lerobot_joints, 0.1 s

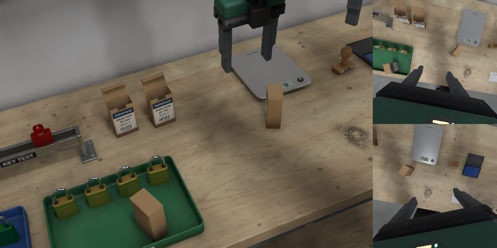R joints -6 25 -6 105 3 50 -1, 484 -184 290, 0 0 -100, 0 -100 0, 110. L joints 1 34 11 88 -4 53 -17, 565 126 297, 8 -6 -99, -45 -89 2, 71. Torso joints 856. Camera 161 664 765, 54 -49 -68, -72 -68 -8
{"right_j1.pos": -6.4, "right_j2.pos": 24.5, "right_j3.pos": -5.7, "right_j4.pos": 105.5, "right_j5.pos": 3.2, "right_j6.pos": 50.0, "right_j7.pos": -0.9, "right_grip.pos": 100, "left_j1.pos": 1.5, "left_j2.pos": 34.4, "left_j3.pos": 11.2, "left_j4.pos": 88.3, "left_j5.pos": -4.1, "left_j6.pos": 52.6, "left_j7.pos": -17.0, "left_grip.pos": 64, "t1.pos": 856.0}

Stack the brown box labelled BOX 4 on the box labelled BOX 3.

{"right_j1.pos": -4.6, "right_j2.pos": 23.7, "right_j3.pos": -6.2, "right_j4.pos": 106.6, "right_j5.pos": 3.2, "right_j6.pos": 49.8, "right_j7.pos": -3.1, "right_grip.pos": 100, "left_j1.pos": -2.6, "left_j2.pos": 39.2, "left_j3.pos": 12.4, "left_j4.pos": 86.0, "left_j5.pos": -5.4, "left_j6.pos": 49.0, "left_j7.pos": -16.7, "left_grip.pos": 64, "t1.pos": 856.0}
